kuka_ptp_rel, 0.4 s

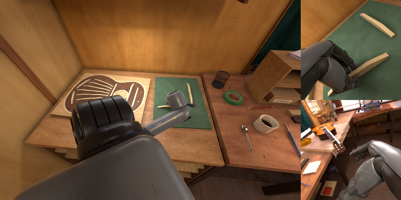R joints -40 60 64 118 -85 63 -129, 416 -426 1244, 47 60 -65, 77 -64 -3, 96, tips 17 -13 122, 29 106 123, 6 107 125, -18 107 121. L joints -15 15 -1 119 -19 -84 60, 425 424 891, 2 5 -100, -52 -85 -5, 18, tips 17 -29 124, 25 -64 125, 6 -64 125, -13 -40 66. Torso joints 724. Base. Head 62 48. Camera 86 70 1477, 31 59 -75, 89 -46 0

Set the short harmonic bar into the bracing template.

L: PTP_REL {A1 0.06, A2 -0.02, A3 -0.05, A4 -0.07, A5 -0.05, A6 -0.01, A7 0.03}
L: GRIP(5.8)
L: SET_thumb({thumb_x 0.1, thumb_y -6.8, thumb_z 0.0})
L: SET_index({index_x -1.6, index_y 6.2, index_z 0.1})
L: SET_middle({middle_x 0.0, middle_y 7.4, middle_z 0.1})
